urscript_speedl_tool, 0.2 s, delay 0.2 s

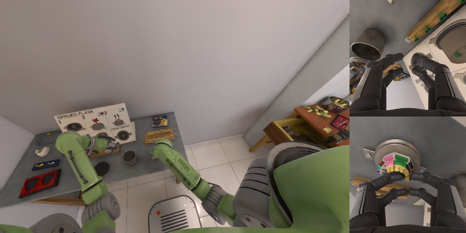R -113 743 318, -23 91 34, -82 1 -58, 10, tips 19 -14 131, 18 12 131, -18 7 130, -18 -8 130. L -375 662 326, 24 89 39, -81 -4 59, 19, tips 18 18 146, 18 -17 146, -18 -18 146, -18 18 146. Base. Camera 782, 0 77 64, 100 0 0

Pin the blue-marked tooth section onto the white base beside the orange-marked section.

speedl(in_tool([-0.039, -0.024, -0.046, -0.14, 0.01, -0.35]), a=5) # right
rq_move(215) # right
set_thumb([0.000, -0.008, 0.000]) # right
set_index([0.000, 0.011, 0.000]) # right
set_middle([0.000, 0.033, 0.000]) # right
set_ring([0.000, -0.033, 0.000]) # right
speedl(in_tool([0.000, -0.002, -0.001, 0.00, 0.00, 0.00]), a=5) # left
rq_move(216) # left
set_thumb([0.000, 0.000, 0.000]) # left
set_index([0.000, 0.000, 0.000]) # left
set_middle([0.000, 0.000, 0.000]) # left
set_ring([0.000, 0.000, 0.000]) # left
set_base([0.000, 0.000, 0.00])
